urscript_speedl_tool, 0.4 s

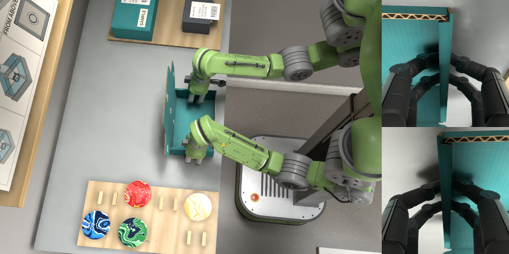R 10 1254 581, -15 99 1, -6 0 -100, 3, tips 18 -9 142, 18 11 145, -18 10 144, -18 -8 142. L -1 1254 354, -15 99 1, -6 0 -100, 3, tips 18 8 143, 18 -11 144, -18 -11 144, -18 8 144. Base. Camera 1287, 0 94 34, 100 0 0

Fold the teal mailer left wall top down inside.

speedl(in_tool([0.001, -0.004, 0.009, 0.00, -0.01, 0.00]), a=5) # right
rq_move(255) # right
set_thumb([0.000, -0.045, 0.026]) # right
set_index([0.000, 0.066, 0.038]) # right
set_middle([-0.001, 0.069, 0.041]) # right
set_ring([0.000, -0.069, 0.045]) # right
speedl(in_tool([0.002, -0.001, 0.009, 0.00, -0.01, 0.00]), a=5) # left
rq_move(254) # left
set_thumb([0.000, 0.047, 0.027]) # left
set_index([0.000, -0.065, 0.036]) # left
set_middle([0.000, -0.068, 0.039]) # left
set_ring([0.000, 0.075, 0.049]) # left
set_base([-0.001, 0.000, -0.001])
